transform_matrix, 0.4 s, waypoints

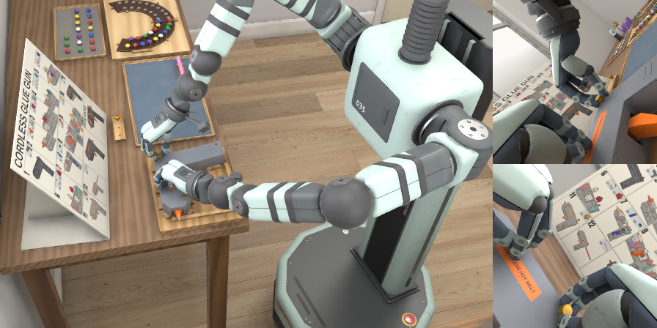R 559 -221 65, -1 1 -100, 100 -6 -1, 5, tips 11 30 104, 20 48 105, 5 46 105, -8 34 54. L 569 -131 62, 25 -45 -86, -40 76 -51, 0, tips 11 -40 102, 18 -40 105, 3 -43 105, -11 -42 102. Base. Camera 834 740 1096, -32 -60 -73, -90 43 4
right matrix: 0.057 0.998 -0.008 0.559 0.998 -0.057 0.007 -0.221 0.006 -0.009 -1.000 0.065; gripper: 0.005; thumb: 0.011 0.030 0.104; index: 0.020 0.048 0.105; middle: 0.005 0.046 0.105; ring: -0.008 0.034 0.054
left matrix: -0.883 -0.398 0.249 0.569 -0.470 0.759 -0.450 -0.131 -0.010 -0.514 -0.858 0.062; gripper: 0.000; thumb: 0.011 -0.040 0.102; index: 0.018 -0.040 0.105; middle: 0.003 -0.043 0.105; ring: -0.011 -0.042 0.102
base: 0.000 0.000 0.000

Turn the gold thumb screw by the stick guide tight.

right matrix: 0.549 0.835 -0.006 0.562 0.835 -0.549 0.011 -0.220 0.006 -0.011 -1.000 0.066; gripper: 0.000; thumb: 0.017 0.054 0.093; index: 0.017 0.035 0.100; middle: 0.004 0.033 0.099; ring: -0.008 0.034 0.051
left matrix: -0.883 -0.405 0.235 0.568 -0.469 0.767 -0.438 -0.130 -0.003 -0.497 -0.868 0.050; thumb: 0.013 -0.041 0.102; index: 0.018 -0.036 0.104; middle: 0.003 -0.039 0.104
